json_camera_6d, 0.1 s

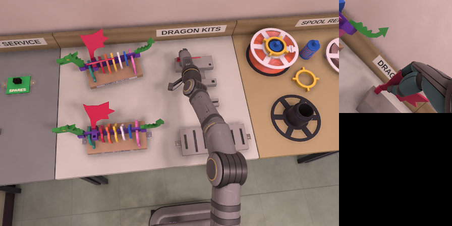R 50 -217 1046, -8 -20 98, -8 -98 -20, 1, tips 13 32 105, 18 46 106, 4 46 106. Base. Camera 981, 3 -35 -93
{"arm": {"position": [0.050, -0.217, 1.046], "rotation": [-0.994, 0.089, -0.059, -0.076, -0.976, -0.203], "gripper": 0.001, "thumb": [0.013, 0.032, 0.105], "index": [0.018, 0.046, 0.106], "middle": [0.004, 0.046, 0.106]}, "base": [0.000, 0.000, 0.000]}

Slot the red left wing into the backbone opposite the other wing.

{"arm": {"position": [0.049, -0.217, 1.047], "rotation": [-0.994, 0.090, -0.060, -0.076, -0.976, -0.202], "gripper": 0.000, "thumb": [0.014, 0.041, 0.102], "index": [0.017, 0.041, 0.104], "middle": [0.004, 0.045, 0.105]}, "base": [0.000, 0.000, 0.000]}
